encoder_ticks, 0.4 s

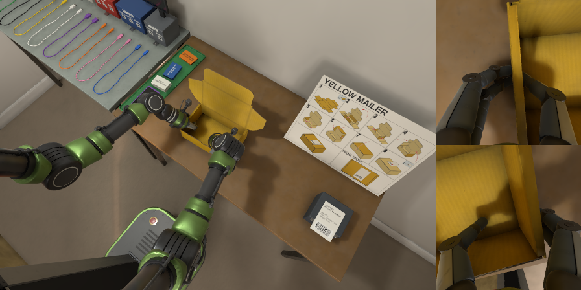R joints -13 13 69 32 -65 95, 578 -79 825, 18 -13 -98, -11 -99 11, 72, tips 0 -45 145, 12 44 147, -12 44 147. L joints -3 9 72 42 -64 63, 607 134 829, 46 3 -89, -11 -99 -9, 4, tips 0 22 144, 12 -1 140, -12 3 145. Torso joints 747. Base. Camera 291 -267 1757, 29 24 -93, 59 -80 -2
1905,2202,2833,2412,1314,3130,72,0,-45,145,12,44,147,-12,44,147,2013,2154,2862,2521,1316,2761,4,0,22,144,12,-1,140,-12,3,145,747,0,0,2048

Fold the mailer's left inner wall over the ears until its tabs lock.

1902,2206,2838,2401,1297,3141,73,0,-46,146,12,44,147,-12,44,147,2013,2158,2858,2519,1311,2761,1,0,9,140,12,7,135,-12,23,131,746,0,0,2048
